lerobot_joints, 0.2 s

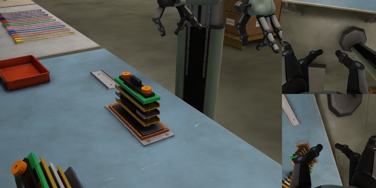R joints 125 9 -112 113 -61 26 62, 425 11 206, 0 1 -100, -66 75 0, 33, tips 0 -26 145, 23 102 130, 0 24 146, -23 102 130. L joints 135 47 -133 117 -70 22 -153, 475 286 207, 1 0 -100, -59 -81 -1, 34, tips 0 27 145, 23 -100 131, 0 -25 147, -23 -100 131. Torso joints 729. Base. Camera 1433 331 488, -82 -35 -45, -39 92 -1
{"right_j1.pos": 125.3, "right_j2.pos": 9.2, "right_j3.pos": -111.8, "right_j4.pos": 113.0, "right_j5.pos": -61.3, "right_j6.pos": 25.6, "right_j7.pos": 62.2, "right_grip.pos": 26, "right_thumb_x.pos": 0.0, "right_thumb_y.pos": -26.4, "right_thumb_z.pos": 145.2, "right_index_x.pos": 23.0, "right_index_y.pos": 102.0, "right_index_z.pos": 129.8, "right_middle_x.pos": 0.0, "right_middle_y.pos": 24.4, "right_middle_z.pos": 146.4, "right_ring_x.pos": -23.0, "right_ring_y.pos": 102.0, "right_ring_z.pos": 129.8, "left_j1.pos": 135.2, "left_j2.pos": 47.2, "left_j3.pos": -132.9, "left_j4.pos": 117.3, "left_j5.pos": -70.4, "left_j6.pos": 21.9, "left_j7.pos": -153.2, "left_grip.pos": 27, "left_thumb_x.pos": 0.0, "left_thumb_y.pos": 26.6, "left_thumb_z.pos": 144.8, "left_index_x.pos": 23.0, "left_index_y.pos": -100.1, "left_index_z.pos": 131.4, "left_middle_x.pos": 0.0, "left_middle_y.pos": -24.6, "left_middle_z.pos": 146.5, "left_ring_x.pos": -23.0, "left_ring_y.pos": -100.0, "left_ring_z.pos": 131.5, "t1.pos": 728.7, "forward.pos": 0.0, "left.pos": 0.0, "turn_left.pos": 0.0}

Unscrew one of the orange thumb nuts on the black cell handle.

{"right_j1.pos": 125.1, "right_j2.pos": 8.9, "right_j3.pos": -112.0, "right_j4.pos": 112.3, "right_j5.pos": -61.3, "right_j6.pos": 25.7, "right_j7.pos": 61.8, "right_grip.pos": 26, "right_thumb_x.pos": 0.0, "right_thumb_y.pos": -26.8, "right_thumb_z.pos": 144.7, "right_index_x.pos": 23.0, "right_index_y.pos": 103.5, "right_index_z.pos": 129.1, "right_middle_x.pos": 0.0, "right_middle_y.pos": 24.2, "right_middle_z.pos": 146.1, "right_ring_x.pos": -23.0, "right_ring_y.pos": 103.5, "right_ring_z.pos": 129.1, "left_j1.pos": 134.8, "left_j2.pos": 47.0, "left_j3.pos": -133.0, "left_j4.pos": 116.6, "left_j5.pos": -70.3, "left_j6.pos": 22.0, "left_j7.pos": -153.6, "left_grip.pos": 27, "left_thumb_x.pos": 0.0, "left_thumb_y.pos": 25.9, "left_thumb_z.pos": 145.4, "left_index_x.pos": 23.0, "left_index_y.pos": -104.3, "left_index_z.pos": 128.3, "left_middle_x.pos": 0.0, "left_middle_y.pos": -24.7, "left_middle_z.pos": 145.9, "left_ring_x.pos": -23.0, "left_ring_y.pos": -102.9, "left_ring_z.pos": 128.7, "t1.pos": 728.8, "forward.pos": 6.6, "left.pos": 7.7, "turn_left.pos": -1.0}
